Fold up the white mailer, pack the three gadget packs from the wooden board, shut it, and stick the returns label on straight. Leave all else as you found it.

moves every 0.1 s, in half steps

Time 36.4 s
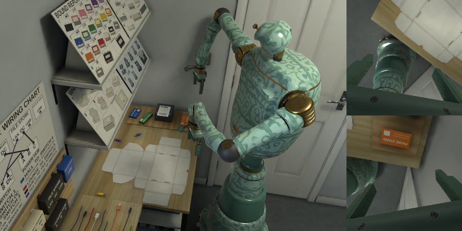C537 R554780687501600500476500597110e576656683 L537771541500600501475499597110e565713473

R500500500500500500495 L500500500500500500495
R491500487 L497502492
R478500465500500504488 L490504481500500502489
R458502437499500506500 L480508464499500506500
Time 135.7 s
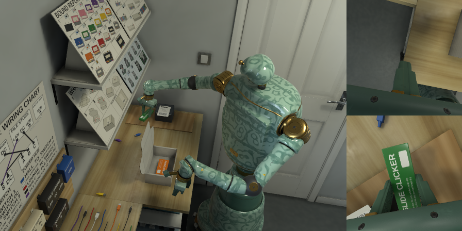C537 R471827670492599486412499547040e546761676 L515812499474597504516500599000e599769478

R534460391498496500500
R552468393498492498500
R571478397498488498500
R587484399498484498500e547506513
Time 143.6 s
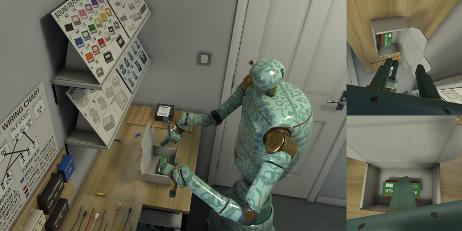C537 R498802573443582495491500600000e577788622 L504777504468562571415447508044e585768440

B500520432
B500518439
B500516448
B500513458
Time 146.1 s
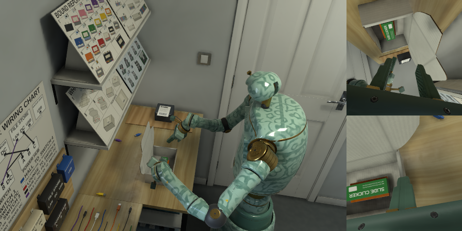C537 R507815595443582509515500599000e594802623 L494788528491558581416452525044e554767436

L449482525540502450500
L443478528544500444500
R500500500 L441476528544500446500e454518592
R500506500 L441474528544500446500e454518610
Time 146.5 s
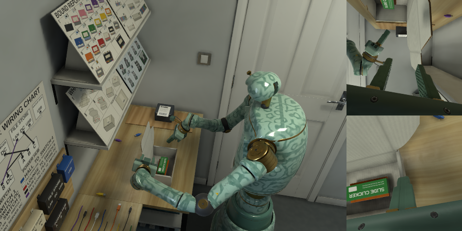C537 R507815595443582509516500599000e594802623 L480783533511526596402484515044e544771453

R500516498 L443476528542500448500e455508624
R500536498 L456482536533500457500e462492615
R498548496 L475488548523500470500e472484594
R500542498 L492494557512500483500e489496565
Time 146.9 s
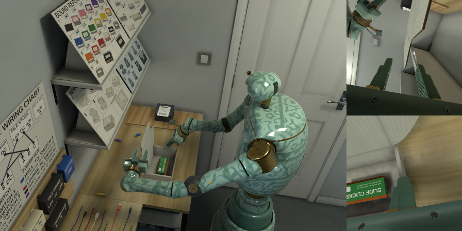C537 R506823594443582509516500599000e595803625 L472780542516500599402508516044e535770476

R502528498 L504498559503500494486e501512546
R502516500 L507500545e507516527
R502518500 L503500528500498500465e506510515
R502518500500500496500 L499502514e503506506
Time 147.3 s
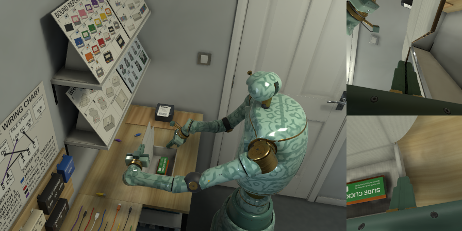C537 R506824594442581509516500599000e597803626 L474780550516500599402509516001e536772483

hold
hold
L500502504
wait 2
L506502503502500514500
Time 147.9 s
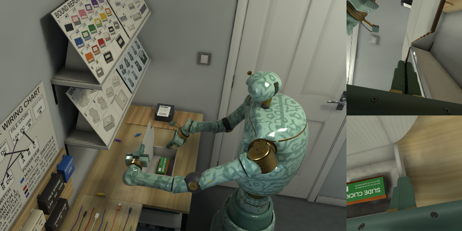C537 R506824594442581509516500599000e596803625 L473779550515500599402509515002e536772483

L512502501505500533500e514526499
L518506500508500553500e522536500
L522508500511500570500e526540497
L526512501514502578500
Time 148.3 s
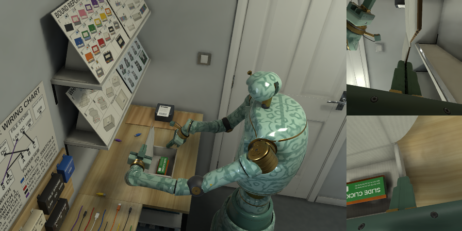C537 R506824594442581509516500599000e596803625 L477780549515500599404475515002e540778482

L526516501514502580500
L524520501514500580500
L520524500514500580500
L518526502512502580500
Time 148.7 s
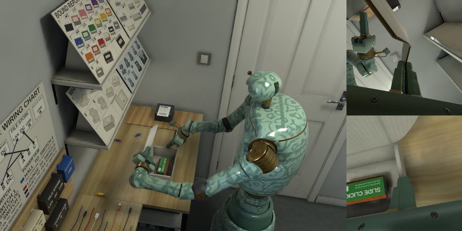C537 R506824594442581509516500599000e596803625 L482783548515499599434426509002e545786482

L514528501512502580500
L512530503512502580500
L508532503512502580500
L504532504512502580500
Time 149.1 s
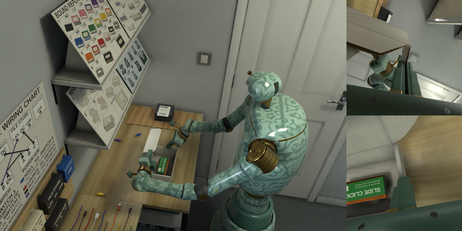C537 R506824594442581509516500599000e596803625 L484788548515499599485401501002e548789485

L500532504512502578500
L495532506512500578500
L491530505512500580500
L487528507512500580500
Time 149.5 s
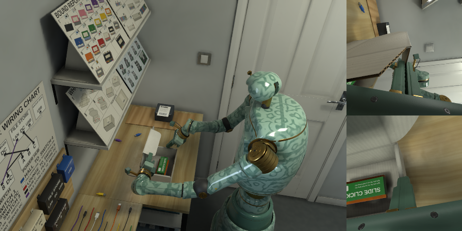C537 R506824594442581509516500599000e596803625 L484794548516499599540409492002e547788489

L483526506510500575500
L485520506507500563500
L489514505505500547500
L494510503503500525500
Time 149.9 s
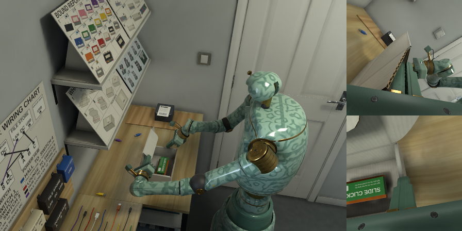C537 R506824594442581509516500599000e596803625 L481798549515499599576436488002e543783491

hold
L498504504498500502500
hold
hold
L502502500
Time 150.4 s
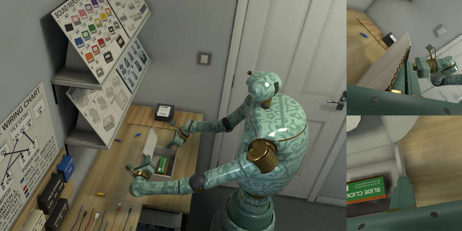C537 R506824594442581509516500599000e596803625 L480798549515499599578439488002e542782491

L502500498498502498514
R500516500 L505496492
R500512500 L505492487498502496518
R502496502 L503494472
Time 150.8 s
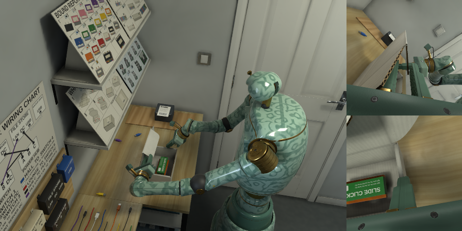C537 R506824594442581509516500599000e596803625 L482797548516499599577437487022e544784490

R500478502 L498494460496500500504
R495454506500490498500 L499494456491502505500
R491442509500478498500 L500492460483506512503
R484444518500460496500 L499490470469510523500e488484485
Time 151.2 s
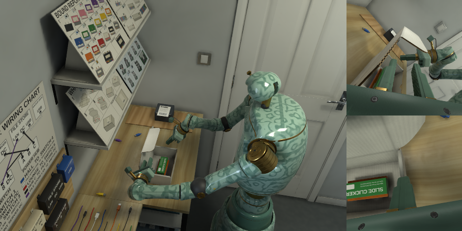C537 R506816595443582505508500600000e594801626 L481796539518507598579439490029e544784485

R475450527501442494519 L497490475459512530504e485482488
R472454533499430494500 L494490479454514533500e485480488
R474454533499426494524 L494488477454514533503
R474454533499426494500 L494488477454514533500
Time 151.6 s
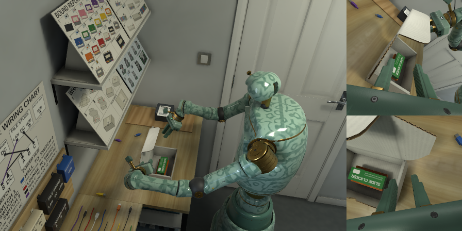C537 R501808600449584483469500595027e587792639 L481794535521537591589454498036e541781483

R474452535499426494508 L493488475452514533504
R478454536499426494500e446436516 L493488475452514531500
R478454536501426494509e439430502 L491486473454514531504
R478456534501428494500e435424491 L489486475458514532500
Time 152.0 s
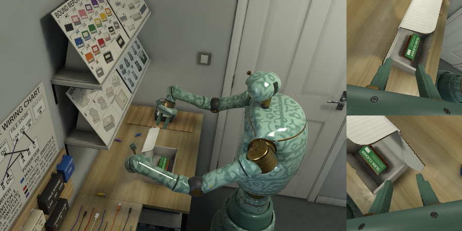C537 R495799608469586460424503565044e576778643 L479792530516569570597476501044e538776480

R475462531500434496500 L484488478463516528500e485472492
R467478523498446498500 L475496491474520519500e479462508
R463496510498460498500 L470506503487524511500
R470520495500474500500 L476522516496520504500
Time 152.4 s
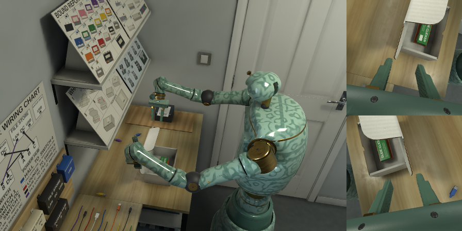C537 R488792613494586449403506523044e562761636 L474791527511586550599494490044e534768482

R480536484502486500497 L490534523500512502497
R490546477 L501542528500506500500
R495548473502500500487 L507546527500502500488
R498542478 L508538521
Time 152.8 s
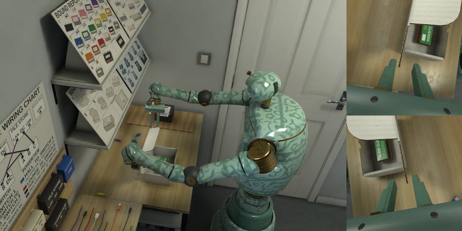C537 R485799609498586449401507516029e559758629 L472798531514586548598494484030e533768488

R499528486502502502471 L504526517500500502471
R501512492 L503514508
hold
R498506498500500500500
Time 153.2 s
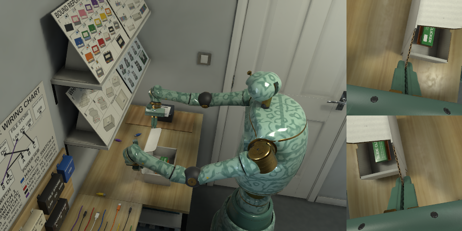C537 R485804607497586450401506516002e559761629 L473802534513587548599495484002e534770489

hold
hold
R502504496502512500500 L506504505500488500500
R507504495502524500500 L512504503500476500500
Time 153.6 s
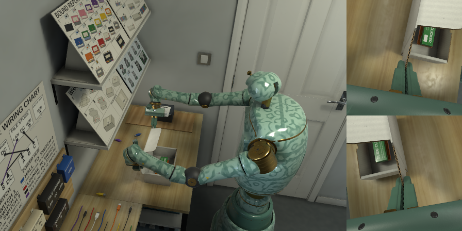C537 R486804607496587450402506518002e560762629 L473802534511587548599495487002e535771488

R513504493502538502500 L518504504500462502500
R517504490504550502500 L521504506500454502500
R522504486502554504500 L525504507500448504500e544562481
R522506484502554504500 L527506509500446504500e548558487
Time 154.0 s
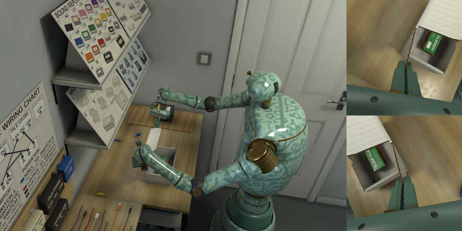C537 R489804606479587456413503549002e570775637 L477802534494587548598497518002e542783483

R522506482502552504500 L527506511502446504500e545552493
R522506482502552504500 L525506513502448504500e543546496
R520506480500552504500 L523506514502448504500e540540504
R516506480500552504500 L523506514502446504500e537534512
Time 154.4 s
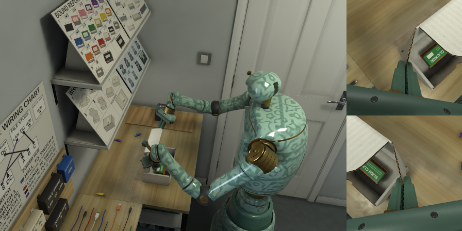C537 R493804603460586469438499578002e579784640 L482802535472586542584501554002e551793482

R514506479500554504500 L520506516502446502500e534530520
R514506479498554504500 L520506516502448502500e531526525
R512506479497552506500 L518506516504448504500e533524532
R512508479497552506500 L518508516503448506500
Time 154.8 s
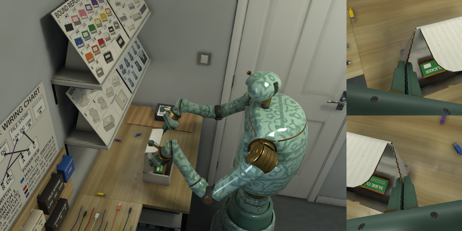C537 R496804599449584484468498595002e583790636 L486802538456584531561502579002e559798487

R512510477497552508500 L518508516505448509500
R512510479497552512500 L518510516507448511500
R512512479496550516500 L518512516509450513500
R514516481496546522500 L521514512510454519500
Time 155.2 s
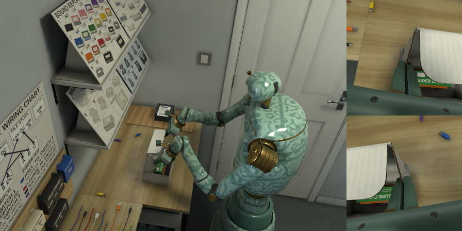C537 R498806594439579504505499600002e586796627 L489804542441579516527501596002e567803494

R520522486499536530500 L523520507511466529500
R525528491502524540500 L528528499512478539500e543524438
R530534497507510547500e564520541 L529532493511490545500e540518410
R530538501511502549500e565510553 L527536491507498551500e536510403
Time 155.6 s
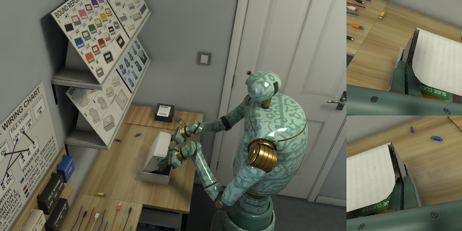C537 R503811591421558518525504597002e596802629 L495809544419558508507495600002e576808483

R528540503515496550500e559504551 L523538488504504553500
R524542505517492548500e550502540 L522540486501508550500
R518534504514492540500e536502524 L515532488500508542500
R513526505511496529500e523504510 L509524491499506532500
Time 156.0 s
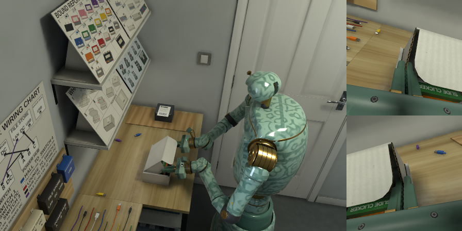C537 R507818591406530517518503598002e606802638 L499816542405530514513497599002e580807467

R510516503506500515500 L505514494
R506508503 L502504496499500506500
hold
hold
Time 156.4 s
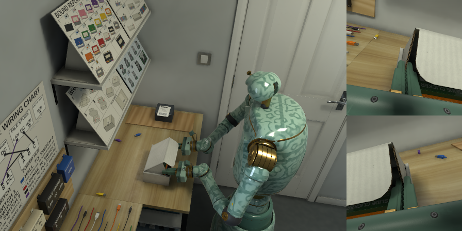C537 R508820591403519516517501599002e607802638 L500819542403519516516499599002e581807465

hold
R504502502498502500512
R508500501
R518498500
R545490493
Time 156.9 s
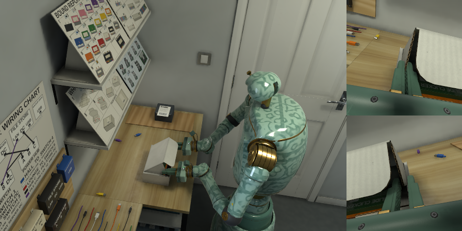C537 R510820591403520517517502598014e609803638 L500819541403520515515499599002e581807466

R574484486502500500500
R584478483505498494500e549504513
R578472484509494489508e539498516
R558466488517490476500e518494518 L500500500
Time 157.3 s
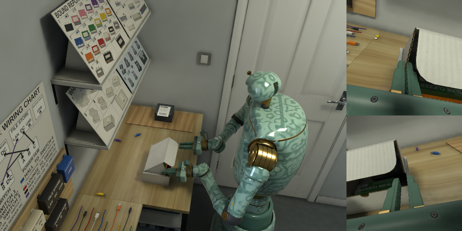C537 R526816588404523515515498599016e618804641 L500819541403520515515499599002e581807466

R537460492524484462514e495492512
R517452494531478451500e468494501
R506450497536476446508e448500480
R500452496538472444500
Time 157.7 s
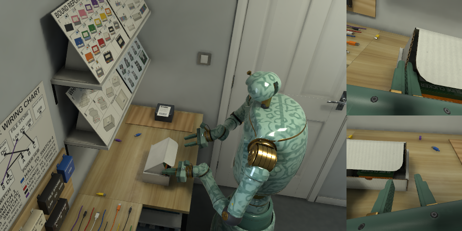C537 R531807587414550510497475597038e613803641 L500819541403520515515499599002e581807466

R497456494538468446507
R487468491534460449500
R475478487529454451506
R461490486525450452500
